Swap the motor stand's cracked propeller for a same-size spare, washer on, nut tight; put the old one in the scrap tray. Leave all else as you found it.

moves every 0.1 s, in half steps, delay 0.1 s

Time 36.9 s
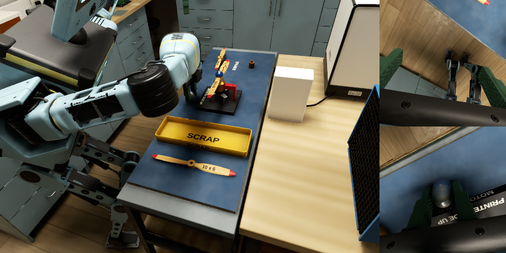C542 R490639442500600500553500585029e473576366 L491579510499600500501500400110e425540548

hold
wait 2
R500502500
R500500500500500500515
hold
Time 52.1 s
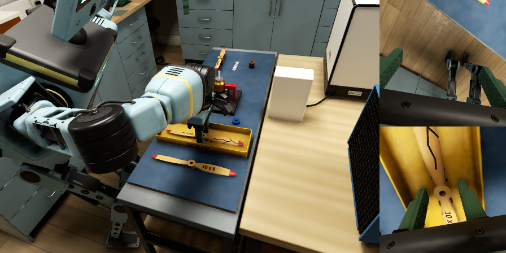C542 R499639389500600500467500406044e457572325 L491579510499600500501500400110e425540548

R499462498
R494452489
R489454474
R483470455
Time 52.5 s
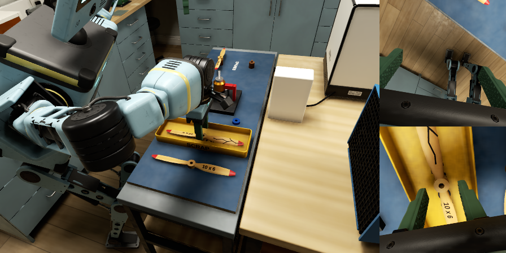C542 R499632388500600500467500406044e456569324 L491579510499600500501500400110e425540548

R478484439e459496456
R474490428e452508446
R471490423e448528439
R475494430e453530448
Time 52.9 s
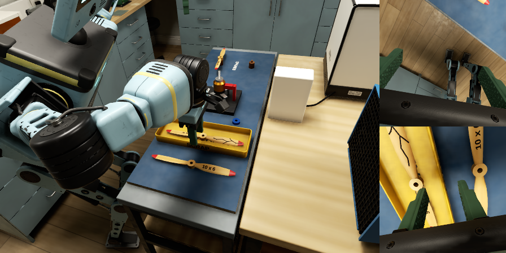C542 R494627376500600500467501406044e447569314 L491579510499600500501500400110e425540548

R482498444498502501500e463522463
R490510467e480518479
R494522485e489510488
R498518496e498506496
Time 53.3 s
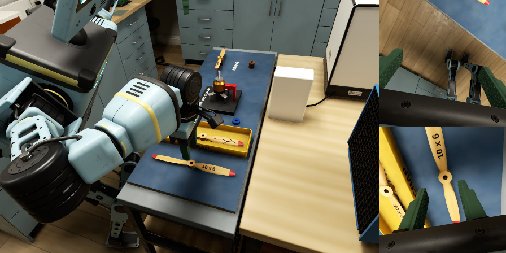C542 R490627363500600500466500406044e439575305 L491579510499600500501500400110e425540548

Re499502498
hold
hold
R502520499
